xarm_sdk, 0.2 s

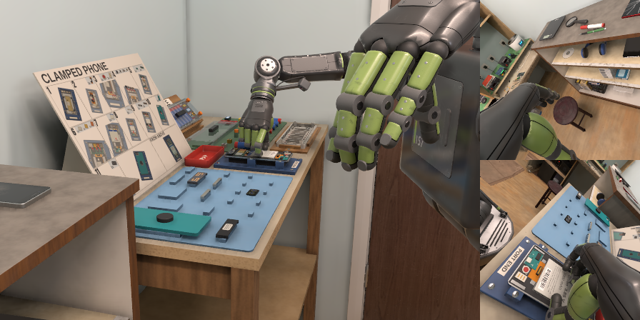R 334 -436 27, 0 0 -100, 29 96 0, 25, tips 16 19 106, 17 74 106, 6 44 74, -10 40 66, -22 39 60. L 293 370 278, 1 0 -100, -83 -55 -1, 96, tips 15 12 123, 21 -106 124, 4 -106 125, -13 -107 122, -28 -104 102. Base. Camera 438 792 388, -4 -96 -29, -100 4 1
right.set_servo_cartesian([333.8, -436.4, 26.9, 179.9, 0.1, 162.9])
right.set_gripper_position(220)
right.move_thumb(16.4, 19.3, 105.9)
right.move_index(16.5, 74.4, 106.4)
right.move_middle(6.3, 43.8, 74.5)
right.move_ring(-9.8, 40.2, 65.8)
right.move_little(-21.5, 39.0, 59.6)
left.set_servo_cartesian([293.1, 370.2, 277.5, -179.6, 0.0, -56.3])
left.set_gripper_position(850)
left.move_thumb(15.1, 12.0, 123.1)
left.move_index(21.1, -105.7, 124.2)
left.move_middle(4.0, -106.2, 125.3)
left.move_ring(-12.5, -106.9, 121.5)
left.move_little(-28.1, -104.4, 102.2)
base.move(0.0, 0.0, 0.0)

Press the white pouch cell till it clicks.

right.set_servo_cartesian([332.5, -435.8, 14.2, 179.9, -0.5, 163.0])
right.set_gripper_position(225)
right.move_thumb(17.5, 19.2, 106.2)
right.move_index(15.8, 75.1, 108.1)
right.move_middle(6.3, 44.0, 74.1)
right.move_ring(-9.4, 39.9, 66.0)
right.move_little(-21.3, 39.0, 59.5)
left.set_servo_cartesian([294.4, 370.0, 277.2, -179.7, 0.2, -56.3])
base.move(0.1, 0.1, 0.0)
